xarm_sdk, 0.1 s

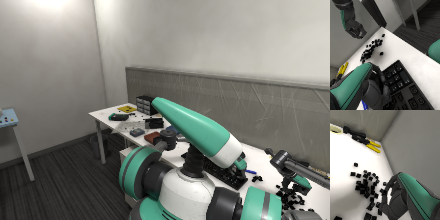R 511 -314 88, 1 1 -100, 60 -80 0, 3, tips 18 34 105, 18 60 108, 7 45 65, -10 43 57, -21 41 52. L 570 -69 18, 5 4 -100, 23 97 5, 4, tips 18 -33 107, 19 -58 108, 6 -45 64, -10 -42 57, -22 -41 52. Base. Camera -308 -188 702, 78 53 -33, 56 -83 -1
right.set_servo_cartesian([510.7, -313.9, 87.6, 179.9, -0.7, 36.9])
right.set_gripper_position(26)
right.move_thumb(17.6, 34.5, 105.4)
right.move_index(18.0, 60.2, 108.0)
right.move_middle(6.6, 44.6, 64.9)
right.move_ring(-10.1, 42.7, 57.0)
right.move_little(-21.5, 40.8, 52.2)
left.set_servo_cartesian([570.4, -68.9, 17.7, 177.4, 2.2, 166.7])
left.set_gripper_position(35)
left.move_thumb(18.2, -32.6, 107.2)
left.move_index(18.9, -58.5, 107.5)
left.move_middle(6.2, -44.5, 64.2)
left.move_ring(-10.0, -42.2, 57.4)
left.move_little(-21.7, -41.0, 52.4)
base.move(0.0, 0.0, 0.0)

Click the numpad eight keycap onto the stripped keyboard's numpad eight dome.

right.set_servo_cartesian([510.7, -313.9, 87.7, 179.9, -0.7, 36.9])
right.set_gripper_position(0)
right.move_thumb(17.8, 38.5, 103.5)
right.move_index(18.8, 56.6, 105.9)
right.move_middle(6.6, 44.1, 65.2)
right.move_ring(-10.3, 42.1, 57.2)
right.move_little(-20.9, 40.4, 52.7)
left.set_servo_cartesian([570.7, -69.0, 16.1, 177.4, 2.2, 166.7])
left.set_gripper_position(0)
left.move_thumb(18.4, -36.7, 105.9)
left.move_index(19.3, -55.1, 105.8)
left.move_middle(6.2, -44.6, 64.1)
left.move_ring(-10.1, -42.5, 57.3)
left.move_little(-21.3, -41.0, 52.4)
base.move(0.1, 0.2, 0.0)
